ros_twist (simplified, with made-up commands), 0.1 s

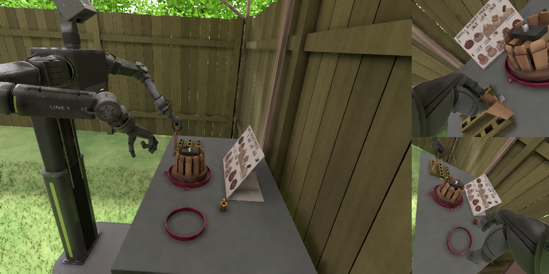R 433 -330 370, 0 0 -100, 76 65 1, 50, tips 13 8 105, 20 70 105, 5 71 105, -8 33 55, -17 32 50. L 446 327 193, 0 0 -100, -100 0 0, 4, tips 13 -31 105, 20 -48 105, 5 -47 105, -8 -35 50, -18 -34 46. Base. Camera 652 -977 715, -1 92 -39, 100 3 5

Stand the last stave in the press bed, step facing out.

right_twist: {linear: {x: 0.000, y: 0.000, z: 0.000}, angular: {x: 0.00, y: 0.00, z: 0.00}}
right_gripper: {position: 0.050}
right_thumb: {thumb_x: 0.000, thumb_y: 0.000, thumb_z: 0.000}
right_index: {index_x: 0.000, index_y: 0.000, index_z: 0.000}
right_middle: {middle_x: 0.000, middle_y: 0.000, middle_z: 0.000}
right_ring: {ring_x: 0.000, ring_y: 0.000, ring_z: 0.000}
right_little: {little_x: 0.000, little_y: 0.000, little_z: 0.000}
left_twist: {linear: {x: -0.011, y: -0.233, z: 0.007}, angular: {x: 0.00, y: 0.00, z: 0.00}}
left_gripper: {position: 0.000}
left_thumb: {thumb_x: 0.000, thumb_y: 0.000, thumb_z: 0.000}
left_index: {index_x: 0.000, index_y: 0.000, index_z: 0.000}
left_middle: {middle_x: 0.000, middle_y: 0.000, middle_z: 0.000}
left_ring: {ring_x: 0.000, ring_y: 0.000, ring_z: 0.000}
left_little: {little_x: 0.000, little_y: 0.000, little_z: 0.000}
cmd_vel: {linear: {x: 0.000, y: 0.000}, angular: {z: 0.00}}
